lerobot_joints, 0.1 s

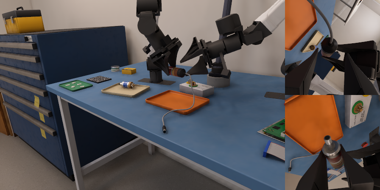R joints 31 6 101 68 58 -36, 271 -96 121, -20 50 -84, -89 27 37, 31. L joints 62 -16 150 -25 87 -70, 275 -30 137, 41 -85 -32, 45 -12 88, 56. Camera 975 303 308, -75 -57 -33, -58 81 -7
{"right_j1.pos": 30.6, "right_j2.pos": 5.9, "right_j3.pos": 100.6, "right_j4.pos": 68.1, "right_j5.pos": 58.1, "right_j6.pos": -35.9, "right_grip.pos": 41, "left_j1.pos": 61.8, "left_j2.pos": -16.1, "left_j3.pos": 150.3, "left_j4.pos": -25.4, "left_j5.pos": 87.4, "left_j6.pos": -70.0, "left_grip.pos": 75}

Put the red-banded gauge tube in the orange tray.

{"right_j1.pos": 33.2, "right_j2.pos": 3.3, "right_j3.pos": 105.4, "right_j4.pos": 62.8, "right_j5.pos": 61.5, "right_j6.pos": -36.9, "right_grip.pos": 28, "left_j1.pos": 59.8, "left_j2.pos": -22.6, "left_j3.pos": 151.8, "left_j4.pos": -20.7, "left_j5.pos": 85.1, "left_j6.pos": -70.7, "left_grip.pos": 74}
